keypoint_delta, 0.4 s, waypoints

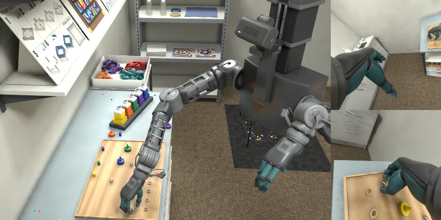R -135 1073 933, 0 100 0, -72 -1 -69, 28, tips 15 25 125, 24 68 126, 6 69 126, -10 40 66. L 323 725 749, -1 100 0, 81 1 58, 96, tips 15 12 123, 21 -106 124, 4 -106 125, -13 -107 122. Base. Camera 1103, 0 54 84, 100 0 0

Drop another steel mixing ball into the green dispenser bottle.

R500508499497499498503499504t500503500i500497500m500497500r500500500 L500500500 B500500500
